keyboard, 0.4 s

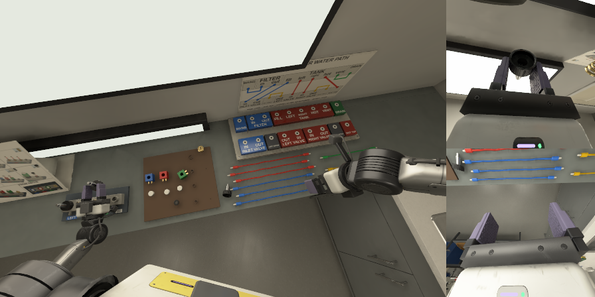R 307 505 93, -4 100 8, 94 1 33, 94. L -517 687 99, -15 -12 98, -99 0 -15, 40. Base. Head 12 69. Camera 836, 0 93 36, 100 0 0

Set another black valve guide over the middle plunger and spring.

L> a79 f10 s53 x39
